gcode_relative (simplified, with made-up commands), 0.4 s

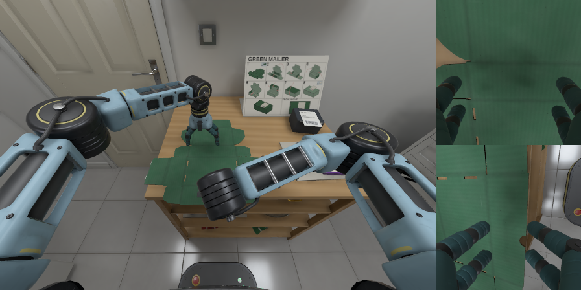R 329 -6 63, 39 0 -92, -92 0 -39, 40, tips 19 -28 132, 19 29 132, -19 28 131, -19 -28 131. L 568 62 66, 0 0 -100, 1 -100 0, 104, tips 19 61 132, 19 -60 131, -19 -60 131, -19 61 131. Base. Head 0 47. Camera 133 0 502, 68 0 -73, 0 -100 0

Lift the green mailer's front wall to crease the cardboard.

T1 G91 G1 X1.2 Y-4.0 Z-36.6 A0.2 B-3.7 C-0.1 S40.1
T2 G91 G1 X2.1 Y-4.2 Z-35.7 A0.0 B0.0 C-0.3 S104.3
